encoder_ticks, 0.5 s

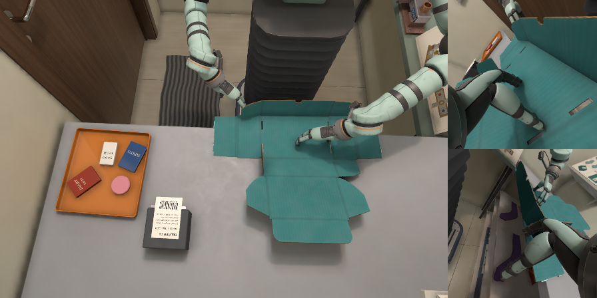R joints -10 23 -5 116 77 -88 -22, 305 -214 867, 1 6 -100, 54 84 5, 81, tips 13 -10 103, 18 89 104, 4 89 105. L joints 53 37 -75 80 104 -46 -34, 433 56 864, 1 0 -100, -7 100 0, 81, tips 13 11 103, 18 -89 104, 3 -90 105. Torso joints 369. Base. Camera 797 -204 1779, -33 -3 -94, -6 100 -1
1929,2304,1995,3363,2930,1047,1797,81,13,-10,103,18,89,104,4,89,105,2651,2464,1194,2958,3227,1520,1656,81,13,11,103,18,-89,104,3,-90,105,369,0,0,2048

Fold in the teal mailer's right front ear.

2169,2353,1897,3229,3097,890,1785,81,13,-10,103,18,90,104,4,89,105,2658,2452,1176,2938,3215,1508,1675,72,13,11,103,18,-89,104,3,-71,108,369,0,0,2048
